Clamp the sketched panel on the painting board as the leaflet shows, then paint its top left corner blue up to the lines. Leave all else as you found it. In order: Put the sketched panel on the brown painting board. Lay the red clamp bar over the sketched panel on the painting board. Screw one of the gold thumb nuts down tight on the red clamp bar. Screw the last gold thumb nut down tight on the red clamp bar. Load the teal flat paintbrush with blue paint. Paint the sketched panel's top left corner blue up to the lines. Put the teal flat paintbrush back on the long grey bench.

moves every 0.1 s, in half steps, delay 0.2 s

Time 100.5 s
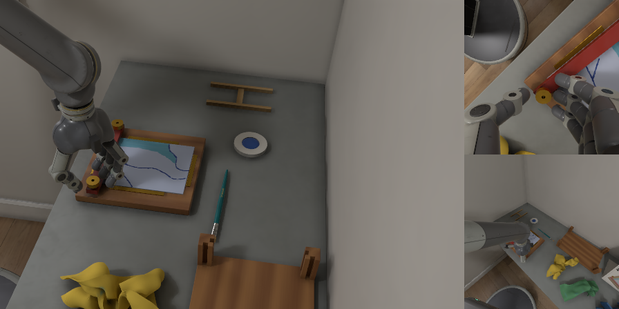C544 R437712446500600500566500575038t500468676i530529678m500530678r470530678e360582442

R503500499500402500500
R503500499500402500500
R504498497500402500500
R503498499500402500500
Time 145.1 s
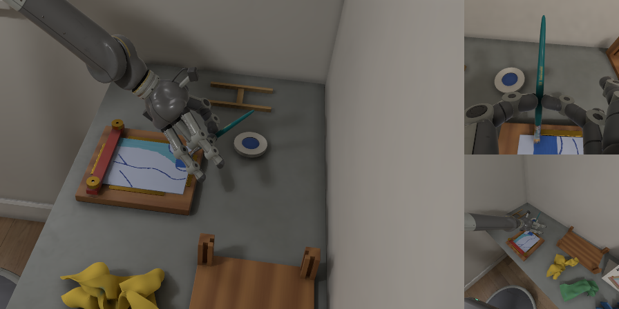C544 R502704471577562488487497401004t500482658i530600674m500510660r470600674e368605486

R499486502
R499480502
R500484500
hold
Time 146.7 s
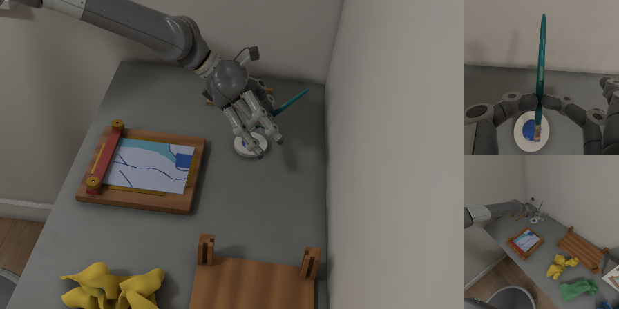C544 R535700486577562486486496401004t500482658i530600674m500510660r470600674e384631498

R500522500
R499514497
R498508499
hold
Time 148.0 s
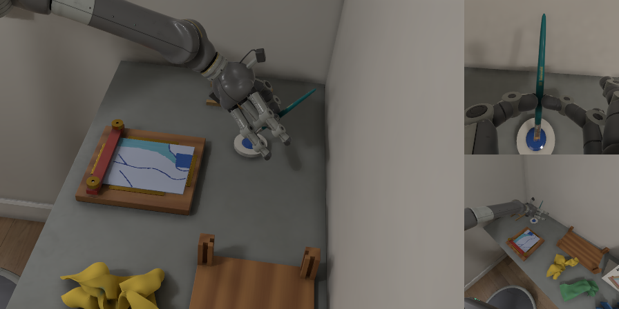C544 R534700487578561487487496401004t500482658i530600674m500510660r470600674e383631498

R398498478
R397500480
R398498478
R402498478
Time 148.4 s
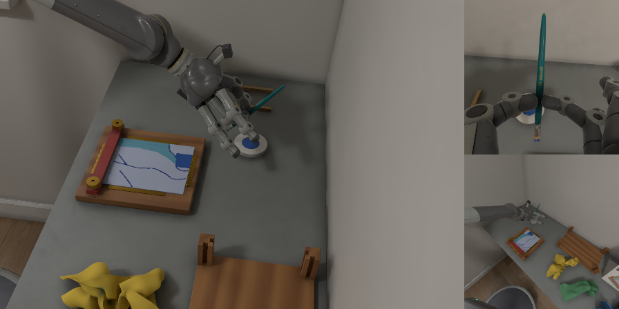C544 R514698483578561487486497401004t500482658i530600674m500510660r470600674e366616497

R418498482
R439500487
R468500491
hold
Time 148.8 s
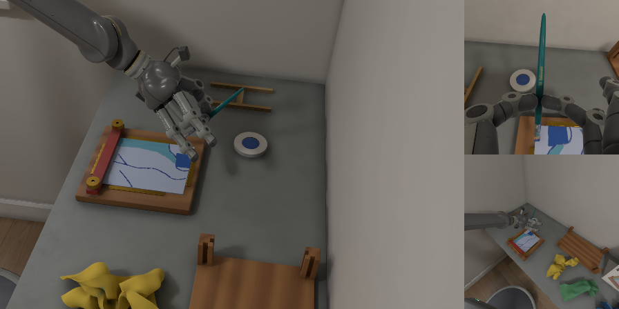C544 R494697479578561487486497401004t500482658i530600674m500510660r470600674e352607494

hold
hold
R501518498
R502536497
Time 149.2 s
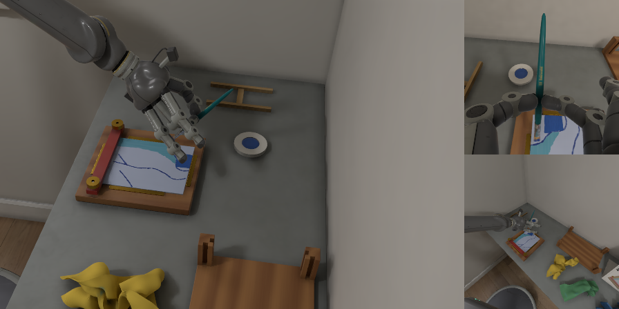C544 R491697478578561487486497401004t500482658i530600674m500510660r470600674e351607494

R502534497
R498520499
R497510501
R503504499
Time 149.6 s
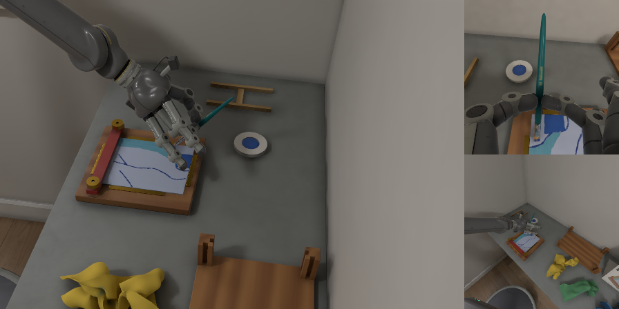C544 R492703478578561486486496401004t500482658i530600674m500510660r470600674e355607494

R511500497
R518498496
R523500496
R524500497
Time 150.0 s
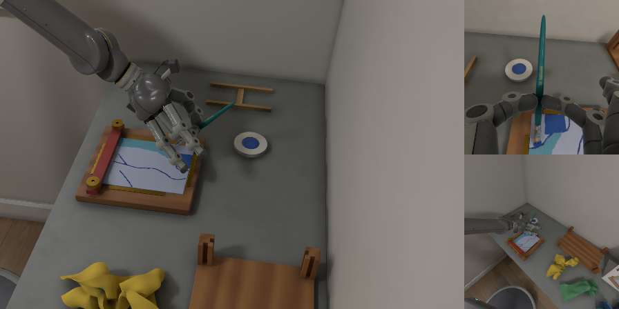C544 R493704477578561487486496401004t500482658i530600674m500510660r470600674e357608493

R523500496
R523500496
R523500496
R523500496
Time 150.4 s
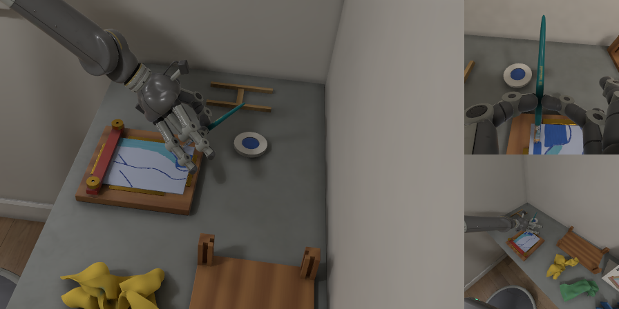C544 R498704477578561486486496401004t500482658i530600674m500510660r470600674e362609493

R522498498
R521498496
R514498499
R504496500
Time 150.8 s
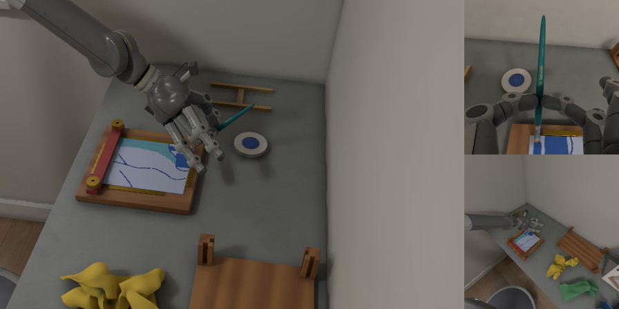C544 R503704476578561486486496401004t500482658i530600674m500510660r470600674e366610492

R500488500
R496480500
R476488507
R452498517
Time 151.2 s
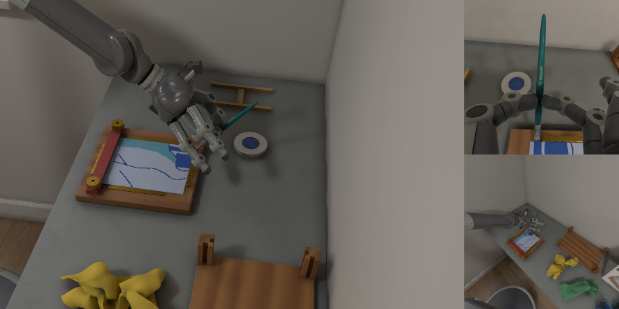C544 R504702476578561487486496401004t500482658i530600674m500510660r470600674e365610492

R441502520
R447504517
R469512510
R489516503
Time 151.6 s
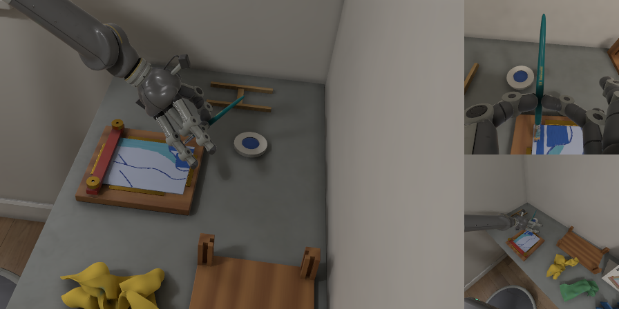C544 R494702479578561487486497401004t500482658i530600674m500510660r470600674e354608495

R500512500
hold
R510500499
R520500497
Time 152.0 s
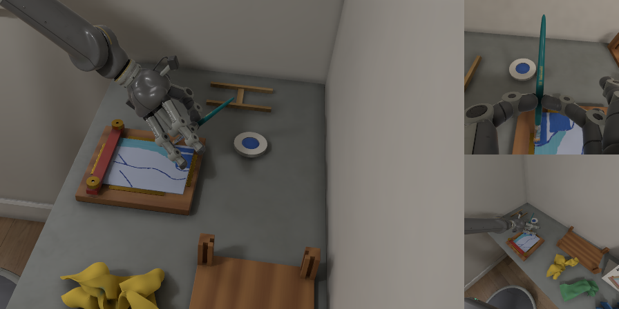C544 R492704480578561487486496401004t500482658i530600674m500510660r470600674e354609496

R525500496
R523500495
R523500496
R524500497
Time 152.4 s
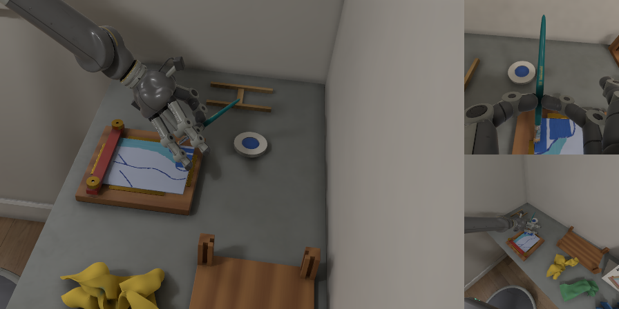C544 R496704479578561486486496401004t500482658i530600674m500510660r470600674e358610495

R524500497
R523500495
R523500496
R523498496
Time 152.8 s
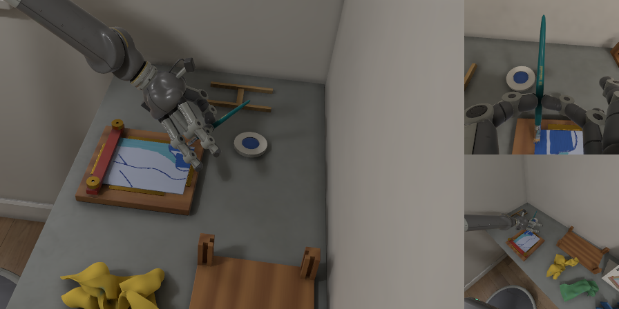C544 R500704479578561486486496401004t500482658i530600674m500510660r470600674e362612495

R513498498
R505496498
R500486500
R500480500
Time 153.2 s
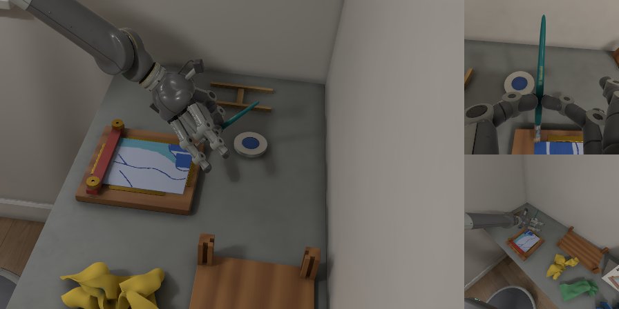C544 R505704478578561486486496401004t500482658i530600674m500510660r470600674e365612494

R497486501
hold
hold
hold
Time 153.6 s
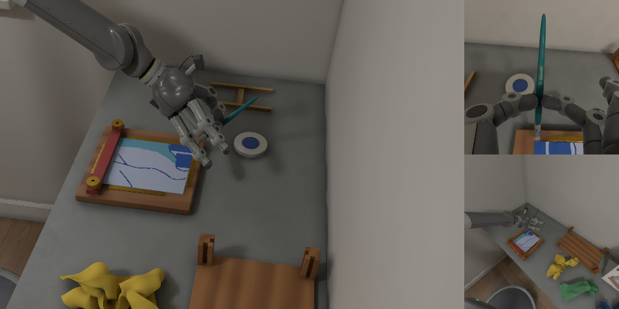C544 R504701478578561487486496401004t500482658i530600674m500510660r470600674e364612495

R512488502
R528478507
R562484516
R594496525
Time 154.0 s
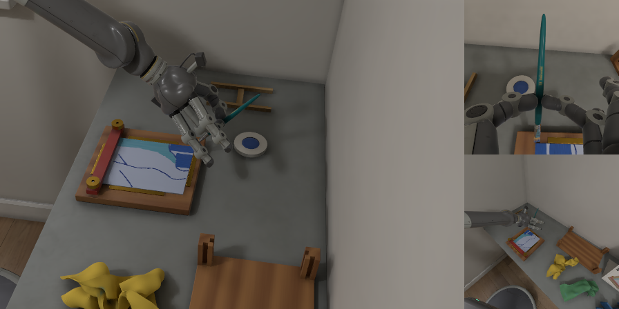C544 R507699479578561487486497401004t500482658i530600674m500510660r470600674e365613495

R610502529
R605502529
R586512522
R564528517502498501500
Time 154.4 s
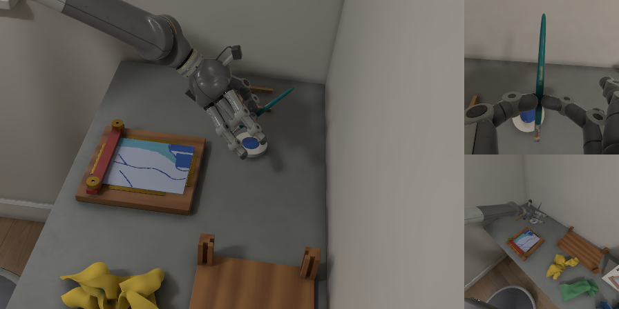C544 R527698484578562486485496401004t500482658i530600674m500510660r470600674e376625499

R534532509503498499500
R510528503
R499520502
R501514498
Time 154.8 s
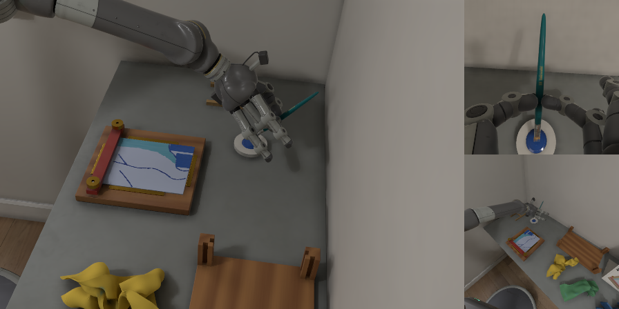C544 R538704487577562487486497401004t500482658i530600674m500510660r470600674e388637498

R501508498
hold
hold
hold
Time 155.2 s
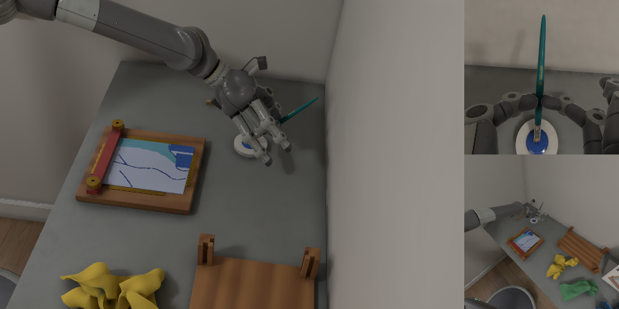C544 R538707487578562487486497401004t500482658i530600674m500510660r470600674e389638498

R500482500
R496466500
R476460494
R453464485
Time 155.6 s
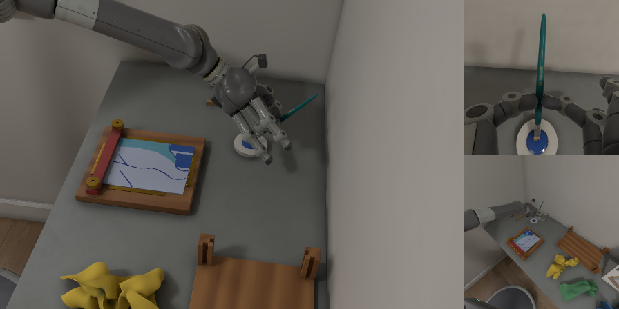C544 R538703487578562487486497401004t500482658i530600674m500510660r470600674e388636498

R427476480
R408490476
R402498475
R401500473
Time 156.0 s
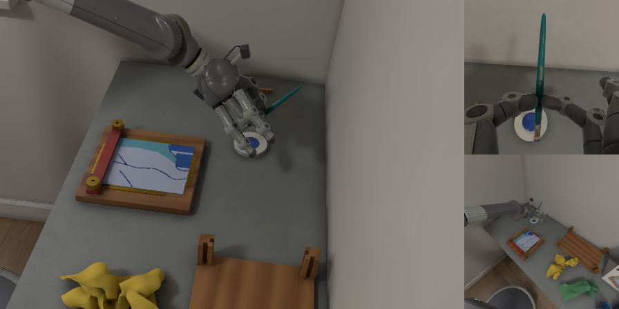C544 R523698483578561488487497401004t500482658i530600674m500510660r470600674e376622497

R401500473
R403498473
R419498478
R442500481
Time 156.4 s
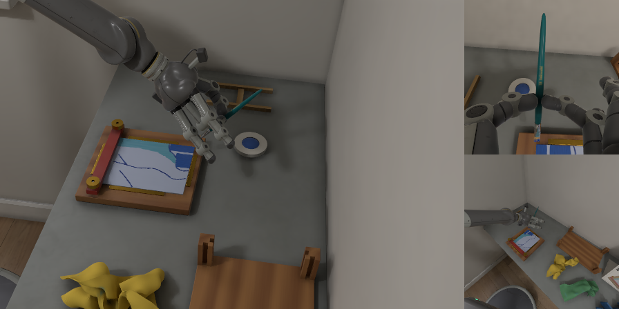C544 R501697478578561488487497401004t500482658i530600674m500510660r470600674e360608492

R472502489497502501500
R492502498
hold
hold
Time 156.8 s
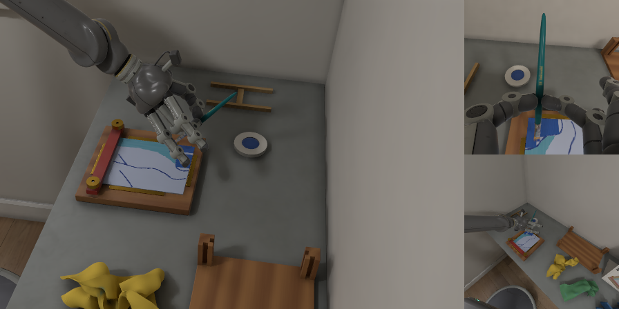C544 R493697475578561487486496401004t500482658i530600674m500510660r470600674e354605491

R502516497
R504532497
R504532497
R500522500
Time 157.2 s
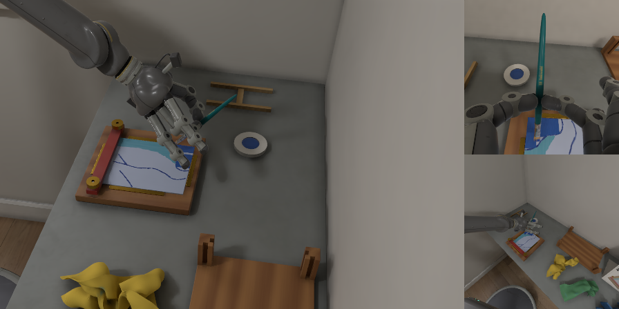C544 R493700475578561487486496401004t500482658i530600674m500510660r470600674e355605492

R498510499
R501504498
R510500499
R520500497
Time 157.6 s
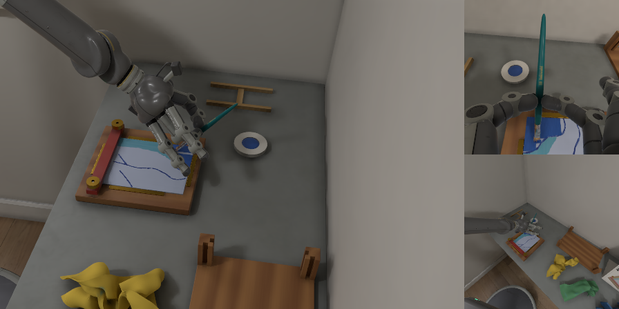C544 R493704475578561486486496401004t500482658i530600674m500510660r470600674e358606491

R525500496
R525500496
R523500496
R523498499
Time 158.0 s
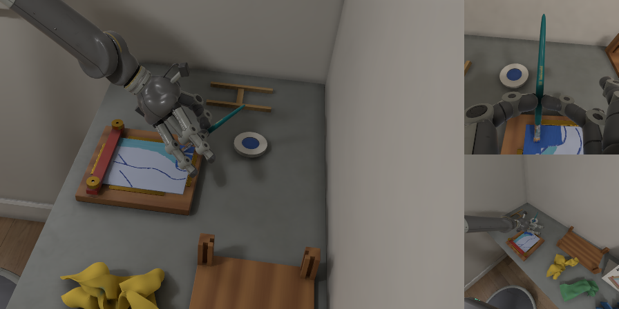C544 R498704474578561486486496401004t500482658i530600674m500510660r470600674e361607491

R523498496
R523498496
hold
R504496500
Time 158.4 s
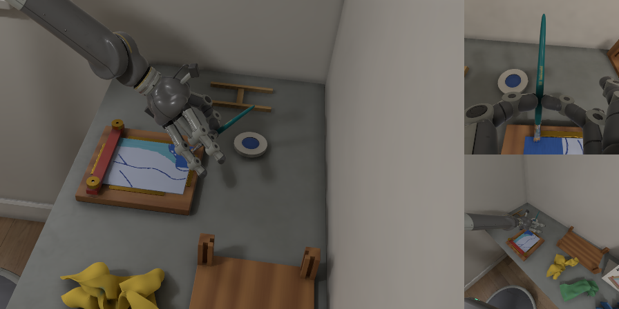C544 R503704473578561486486496401004t500482658i530600674m500510660r470600674e366609490

R500486500
R500480500
R500486500
hold
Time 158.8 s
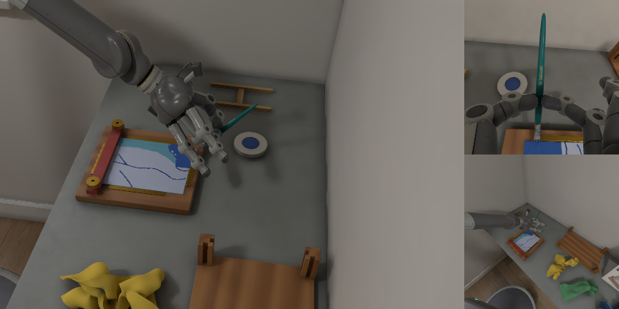C544 R504702473578561487486496401004t500482658i530600674m500510660r470600674e366608490

hold
R474502511
R448504524
R440502531
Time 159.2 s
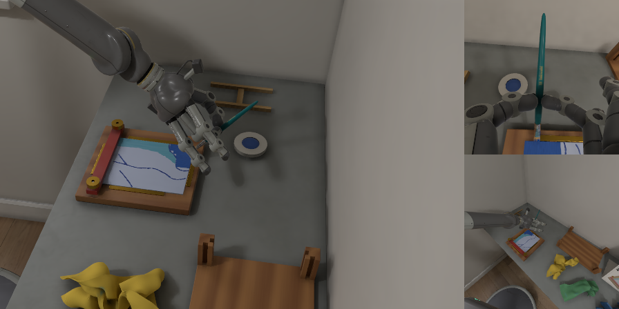C544 R502701474578562487486496401004t500482658i530600674m500510660r470600674e363608491

R447506526
R467512514
R488514505
R500512500
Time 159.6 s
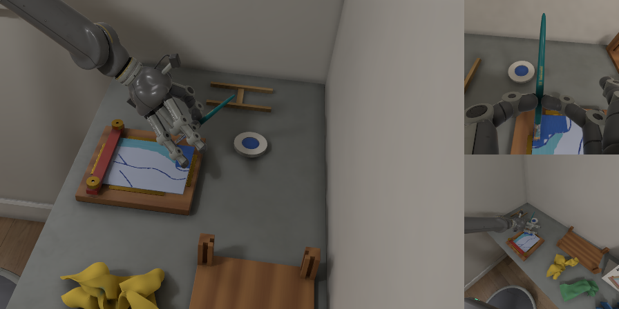C544 R491702480578561487486496401004t500482658i530600674m500510660r470600674e353608495

R501504498
R500500491
R502500485
R502500488
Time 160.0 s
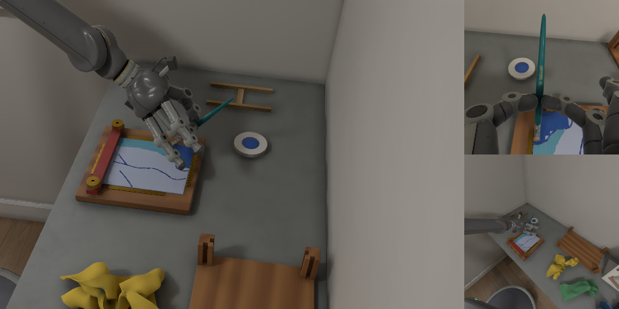C544 R491704479578561487486496401004t500482658i530600674m500510660r470600674e354609495

R502500492t500504498m500496498
R505500491
R507498488
R508498490
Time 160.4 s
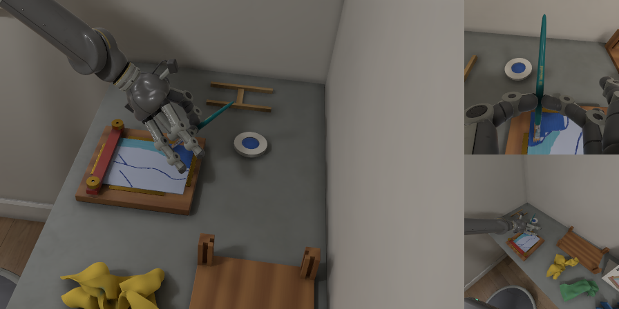C544 R491704477578561486486496401004t500482658i530600674m500510660r470600674e356606492

R508500493
R511500488
R511500483
R511500481
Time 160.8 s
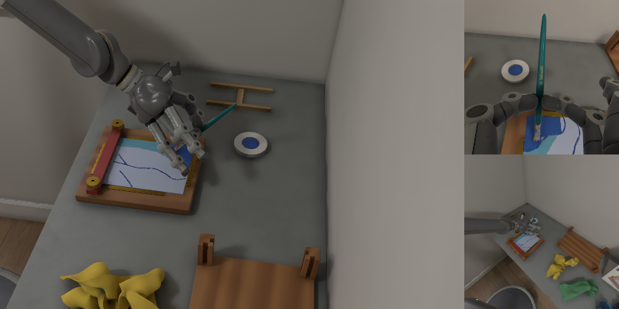C544 R493704474578561486486496401004t500482658i530600674m500510660r470600674e359605490

R510500483
R504500480
R501500478
R498500474
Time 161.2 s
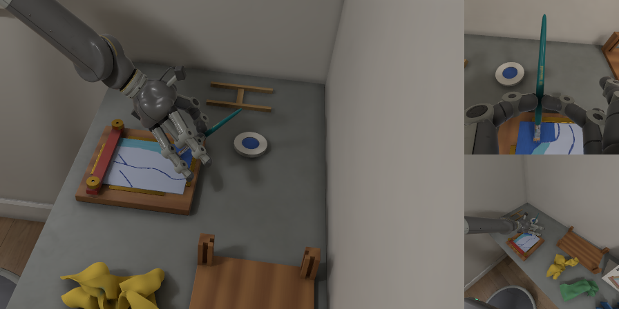C544 R495704470578561486486496401004t500482658i530600674m500510660r470600674e362603486

R500500475
R501498478
R504500480
R509500484
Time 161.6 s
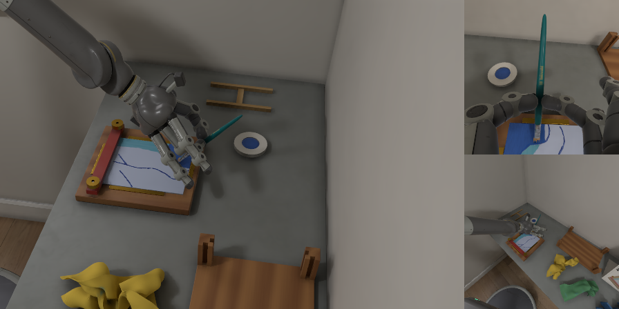C544 R495704465578561486486496401004t500482658i530600674m500510660r470600674e365599480

R510500485
R512500491
R513500493
R514500496
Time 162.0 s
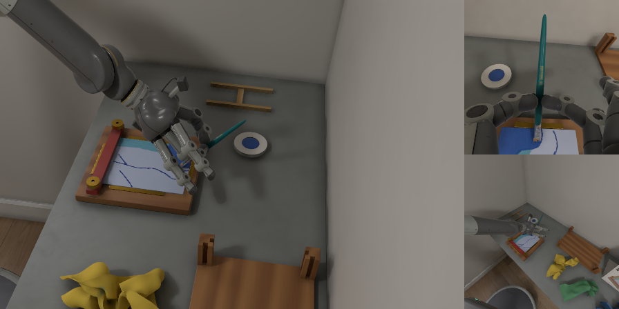C544 R497704462578561486486496401004t500482658i530600674m500510660r470600674e367599478

R513500498
R512500500
R511500501
R511498501
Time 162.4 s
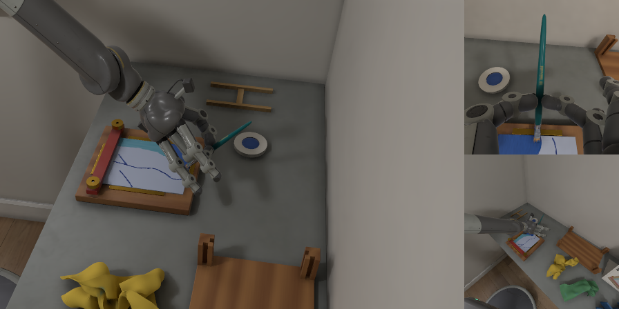C544 R500704461578561487486496401004t500482658i530600674m500510660r470600674e370599477

R507498499
R504498497
R500496500
R500488500
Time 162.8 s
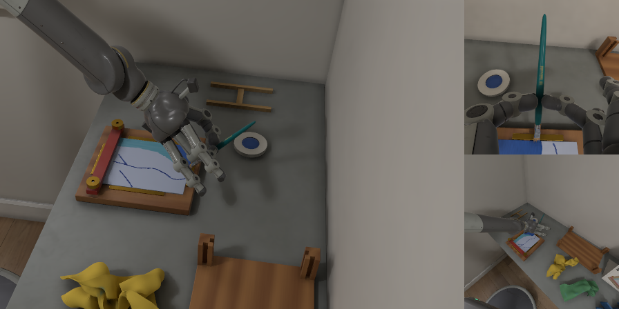C544 R502704461578561486486496401004t500482658i530600674m500510660r470600674e371600477

R500480500
R500484500
hold
hold
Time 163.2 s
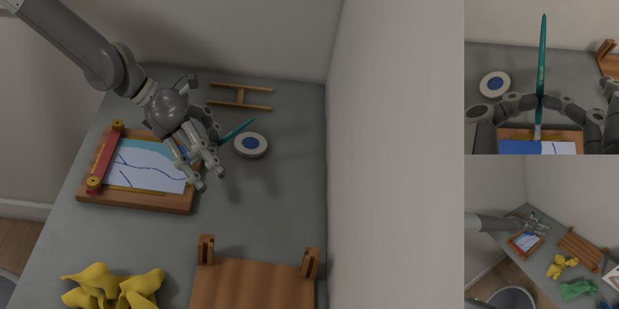C544 R502701461578561487486496401004t500482658i530600674m500510660r470600674e369599478

R474464485
R451432473502498501500
R462448477
R490486490
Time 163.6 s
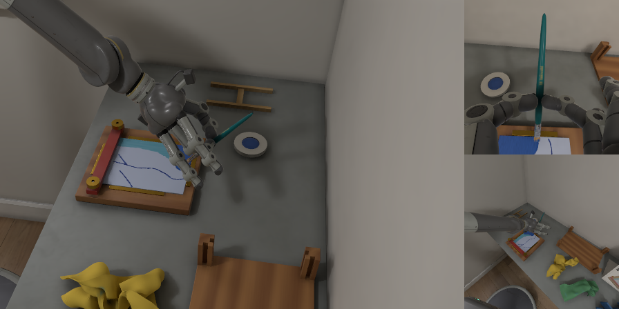C544 R497693459578561488487497401004t500482658i530600674m500510660r470600674e362594474

hold
hold
hold
hold
